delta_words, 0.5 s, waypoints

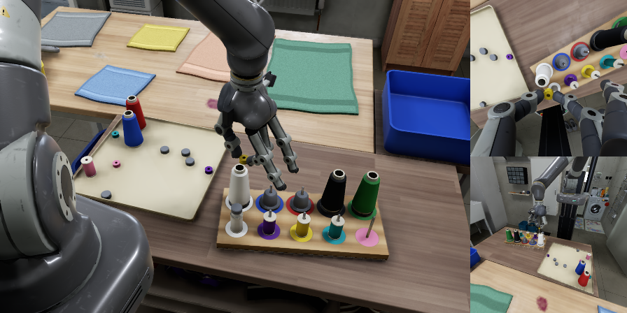R 21 602 658, -1 100 1, 80 1 -60, 15, tips 0 -21 176, 30 103 172, 0 18 178, -30 110 169. Base. Camera 1620, 0 68 73, 100 0 0

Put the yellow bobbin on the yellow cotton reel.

R right 116 down 33 near 66 tipaway 0 close 15t500505499i500500499m500492498r500502499 B500500500
